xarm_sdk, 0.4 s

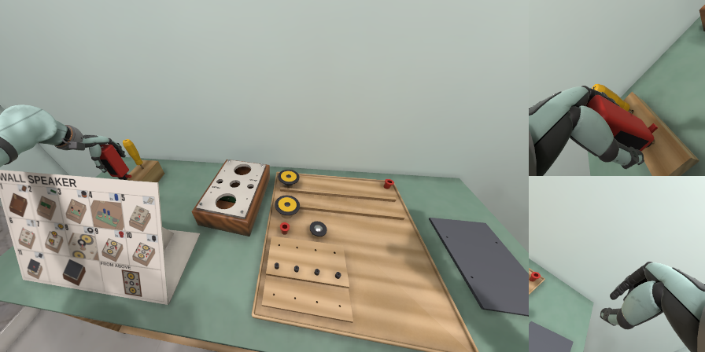R 519 -473 316, 34 -6 -94, 92 -18 34, 9, tips 13 24 104, 13 55 106, 5 37 62. L 605 581 172, 0 0 -100, -100 -2 0, 66, tips 13 0 104, 18 -78 106, 3 -79 105. Base. Head 9 29. Camera 206 14 522, 73 13 -67, 15 -99 -4
right.set_servo_cartesian([519.4, -472.9, 315.6, 160.0, -0.2, 78.8])
right.set_gripper_position(96)
right.move_thumb(12.6, 24.1, 104.3)
right.move_index(13.0, 54.6, 105.9)
right.move_middle(5.3, 36.9, 62.1)
left.set_servo_cartesian([605.2, 580.8, 171.8, -179.9, -0.1, -88.7])
left.set_gripper_position(695)
left.move_thumb(12.8, -0.2, 104.0)
left.move_index(17.7, -78.5, 105.6)
left.move_middle(3.4, -79.0, 105.4)
base.move(0.0, 0.0, 0.0)
head.move(8.7, 28.6)

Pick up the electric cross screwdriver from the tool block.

right.set_servo_cartesian([519.5, -473.0, 315.6, 160.0, -0.1, 78.8])
right.set_gripper_position(99)
right.move_thumb(12.2, 23.4, 104.6)
right.move_index(12.9, 54.8, 105.9)
right.move_middle(5.3, 36.9, 62.2)
left.set_servo_cartesian([604.6, 580.5, 172.1, -179.9, 0.0, -88.7])
left.set_gripper_position(573)
left.move_thumb(12.8, -7.2, 105.0)
left.move_index(17.7, -74.5, 105.6)
left.move_middle(3.4, -74.0, 105.4)
base.move(0.0, -0.1, 0.0)
